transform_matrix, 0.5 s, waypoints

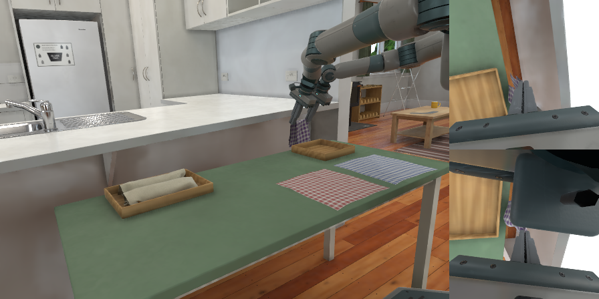R 846 -201 144, 46 0 -89, 89 0 46, 2. L 846 -89 144, 46 0 -89, 89 0 46, 2. Base. Camera -260 1013 413, 82 -51 -25, -54 -84 -5
right matrix: 0.000 0.887 0.462 0.846 1.000 0.000 0.001 -0.201 0.001 0.462 -0.887 0.144; gripper: 0.002
left matrix: 0.001 0.888 0.461 0.846 1.000 -0.001 0.000 -0.089 0.000 0.461 -0.888 0.144; gripper: 0.002
base: 0.000 0.000 0.000

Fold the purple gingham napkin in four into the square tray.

right matrix: 0.000 0.883 0.469 0.822 1.000 0.000 0.001 -0.201 0.001 0.469 -0.883 0.120; gripper: 0.000
left matrix: 0.002 0.885 0.466 0.822 1.000 -0.001 -0.001 -0.089 0.000 0.466 -0.885 0.120; gripper: 0.000
